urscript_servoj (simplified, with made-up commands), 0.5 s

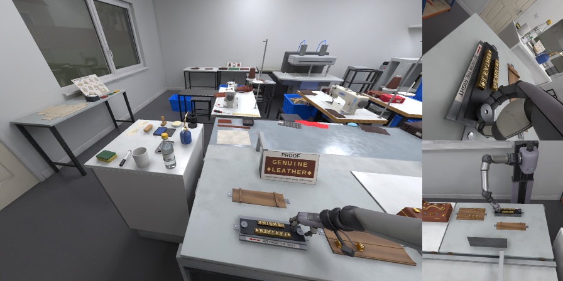R joints 137 60 -8 91 4 -37 -112, 422 -357 42, 1 -1 -100, 53 85 0, 30, tips 13 18 104, 20 61 106, 5 60 105, -9 34 55. Torso joints 812. Base. Camera 139 -3 673, 82 0 -57, 0 -100 0
servoj([2.3910, 1.0539, -0.1339, 1.5937, 0.0640, -0.6404, -1.9544])
rq_move(160)
set_thumb([0.013, 0.018, 0.104])
set_index([0.020, 0.061, 0.106])
set_middle([0.005, 0.060, 0.105])
set_ring([-0.009, 0.034, 0.055])
set_torso([0.812])
set_base([0.000, 0.000, 0.0000])

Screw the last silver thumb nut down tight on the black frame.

servoj([1.9208, 0.7738, 0.2142, 1.1216, -0.2637, -1.3898, -2.6934])
rq_move(161)
set_index([0.020, 0.061, 0.105])
set_ring([-0.009, 0.034, 0.056])
set_base([0.000, 0.000, 0.0001])
